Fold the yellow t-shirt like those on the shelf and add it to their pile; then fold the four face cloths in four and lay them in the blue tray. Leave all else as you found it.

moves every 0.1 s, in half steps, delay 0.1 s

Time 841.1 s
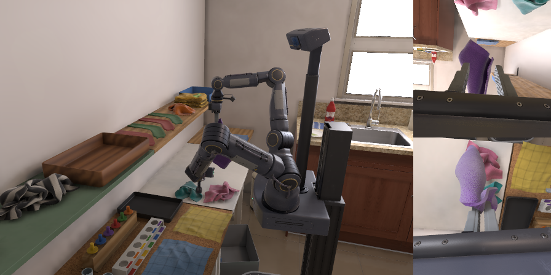C519 R513627660500600500487500401007e591560662 L501671606524538589403500526042e507591504

hold
hold
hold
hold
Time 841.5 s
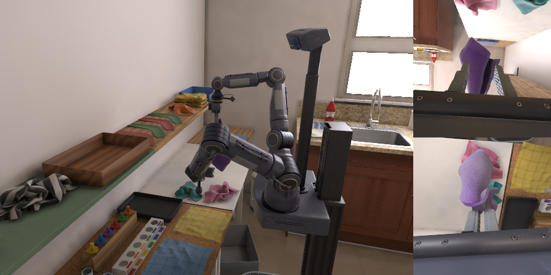C519 R513627660500600500487500401007e591560662 L501671606524538589403500526042e507591504

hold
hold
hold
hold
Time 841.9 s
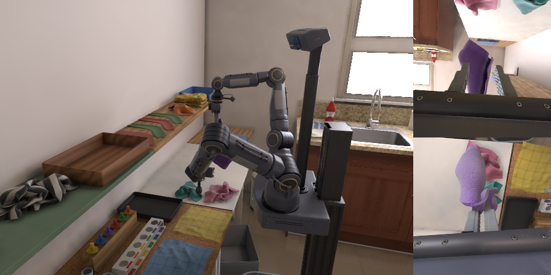C519 R513627660500600500487500401007e591560662 L501671606524538589403500526042e507591504

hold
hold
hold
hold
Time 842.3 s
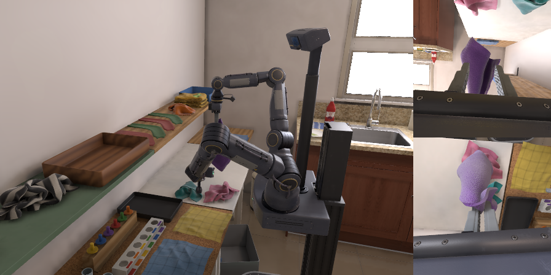C519 R513627660500600500487500401007e591560662 L501671606524538589403500526042e507591504

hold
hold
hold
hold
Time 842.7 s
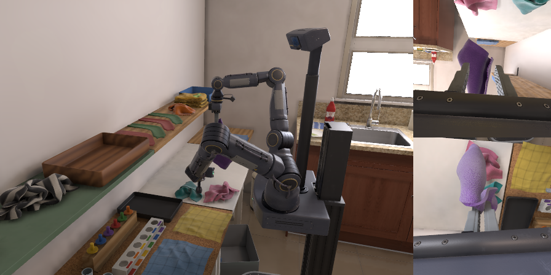C519 R513627660500600500487500401007e591560662 L501671606524538589403500526042e507591504

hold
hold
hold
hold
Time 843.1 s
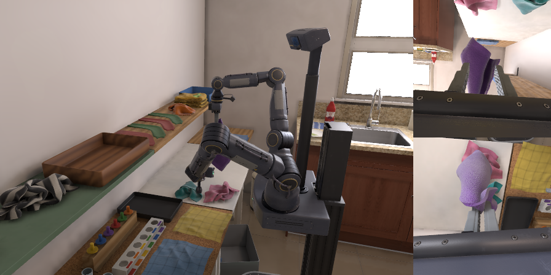C519 R513627660500600500487500401007e591560662 L501671606524538589403500526042e507591504

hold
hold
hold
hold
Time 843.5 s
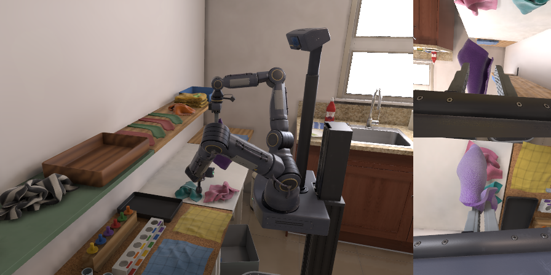C519 R513627660500600500487500401007e591560662 L501671606524538589403500526042e507591504

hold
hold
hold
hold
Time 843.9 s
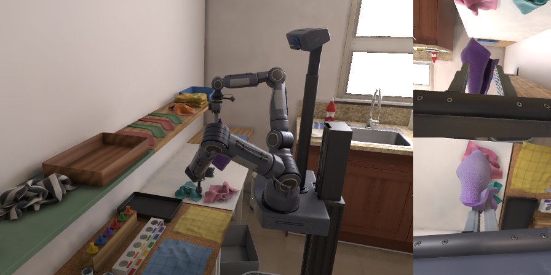C519 R513627660500600500487500401007e591560662 L501671606524538589403500526042e507591504

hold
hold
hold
L500500526502500499500
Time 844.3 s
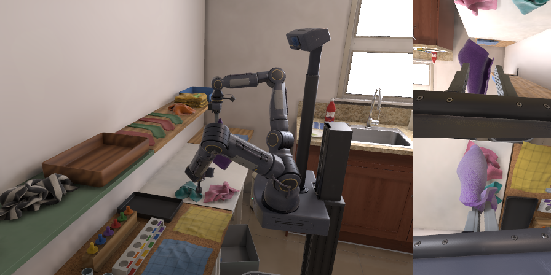C519 R513627660500600500487500401007e591560662 L501671606524538589403500526042e507591504

L499500553
L497500569502500499500
L495498570502498499500
L497498569
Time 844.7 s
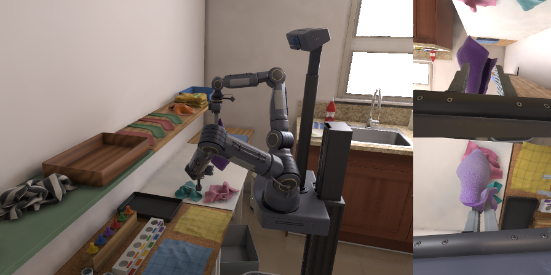C519 R513627660500600500487500401007e591560662 L500671617524537590403500526042e503596511

R503498497 L497500569502498499500
L496500567e485518552
L496500567503498501500e489518555
L496498567503498501500
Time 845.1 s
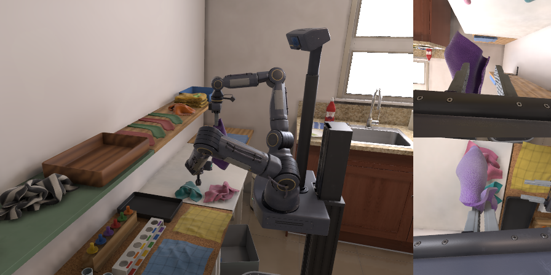C519 R513627660500600500487500401007e591560662 L499671633523535591403500525042e500599522

L496500562
L499498539
L501498513
hold
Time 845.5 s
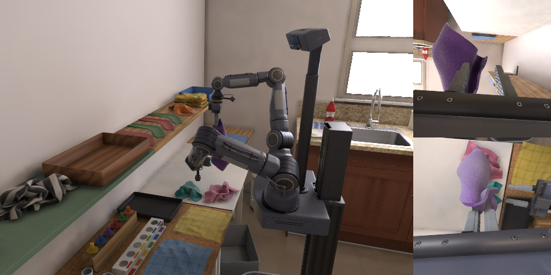C519 R513627660500600500487500401007e592560662 L498671642523535591403500525042e499602529

hold
hold
hold
hold
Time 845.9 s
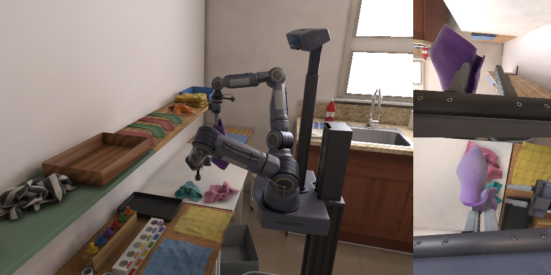C519 R513627660500600500487500401007e592560662 L498671642523535591403500525042e499602529

hold
hold
hold
hold
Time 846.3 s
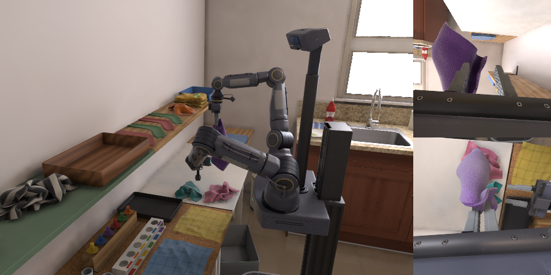C519 R513627660500600500487500401007e592560662 L498671642523535591403500525042e499602529

hold
hold
hold
hold
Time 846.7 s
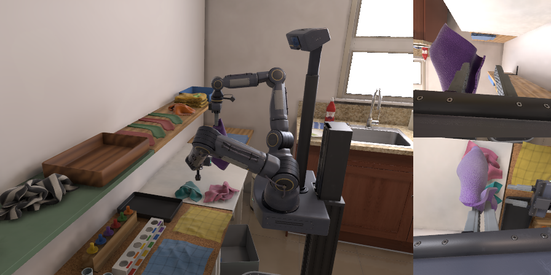C519 R513627660500600500487500401007e592560662 L498671642523535591403500525042e499602529

L507500517500500500495
L511500537500500500492
L514500548
L513500547
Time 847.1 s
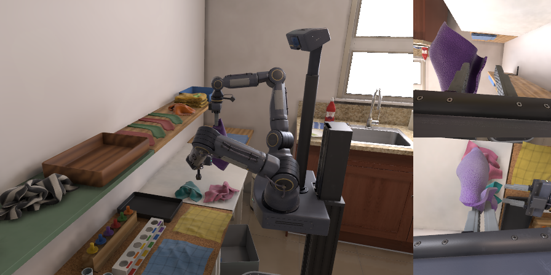C519 R513627660500600500487500401007e592560662 L500671647523535591403500525042e499603534

L511502537
L510504528
L508506523
L510508524
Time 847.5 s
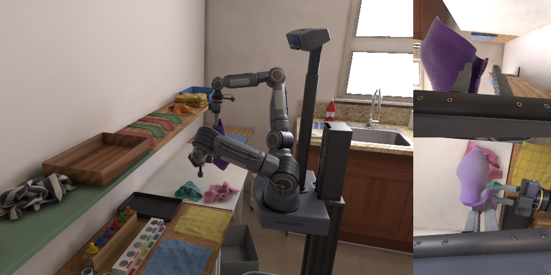C519 R513627660500600500487500401007e592560662 L502672654523535591403500525034e499606539

L510510524
L508508523
L505504513
hold
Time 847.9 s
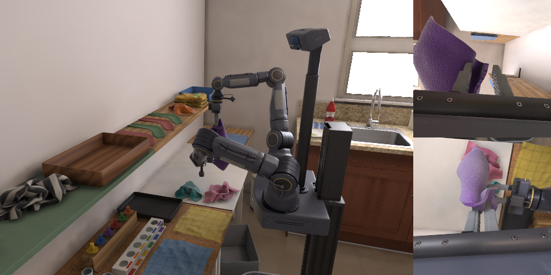C519 R513627660500600500487500401007e592560662 L503675660523535591403500525034e499609543

hold
L500498496502500499466
L501498497
hold
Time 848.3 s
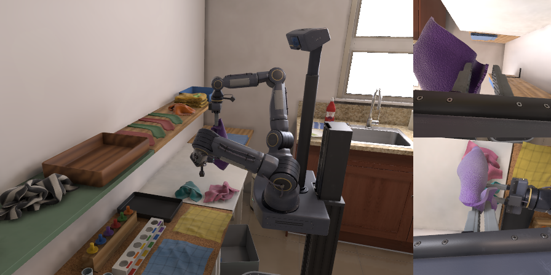C519 R513627660500600500487500401007e592560662 L503675660523534591403500525034e499609543

hold
hold
hold
hold
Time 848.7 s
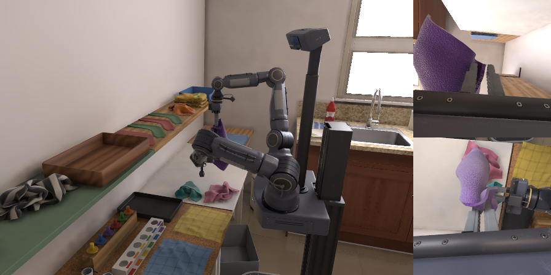C519 R513627660500600500487500401007e592560662 L503675660523534591403500525003e499609543

hold
hold
hold
hold
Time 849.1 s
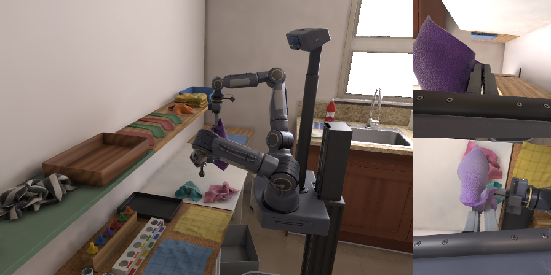C519 R513627660500600500487500401007e592560662 L503675660523534591403500525003e499609543

hold
L501496497
hold
hold
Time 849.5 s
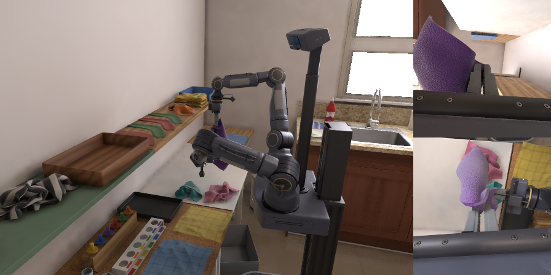C519 R513627660500600500487500401007e592560662 L503674660523534591403500525003e499609543

hold
hold
hold
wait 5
R509508501500486500500 L494500485488502503500
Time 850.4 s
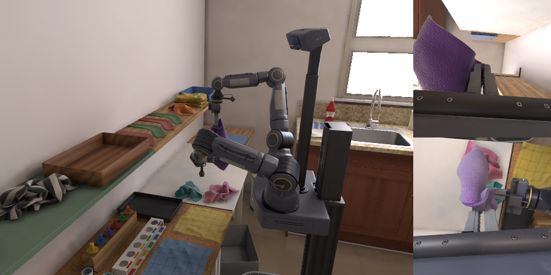C519 R513627660500600500487500401007e592560662 L503674660523534591403500525003e499609543

R517518504500472500500 L487500475477502508500
R522524506500466500500 L485498470472504510500
R520524507500464500500 L486500467469504509500
R520524507500464500500 L481500467469504509500
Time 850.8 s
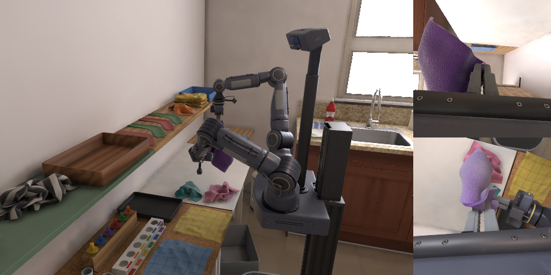C519 R517631662500600500509500400006e594559661 L500675654523551583404500527003e506595548

R520522507500464500500 L485500465469502509500
R520522507500466500500 L498496460471502508500
R519522505500466500500 L513492453471504508500
R519524505500466500500 L521490448471504508500e562442523
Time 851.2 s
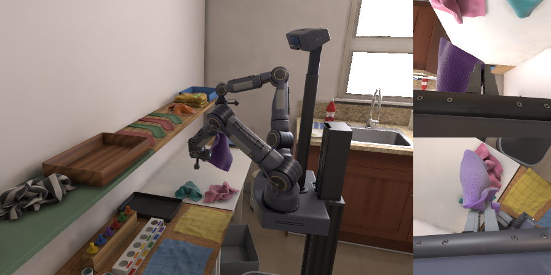C519 R521637664500600500536500407006e596558659 L499674645521570568404500529003e517583553

R520522507501466502500 L524490449469504509500e564446523
R520524507501466502500 L523490447470504511500e562452519
R519522505500466500500 L522490449472504510500
R519524505500464500500 L527486456471504508500
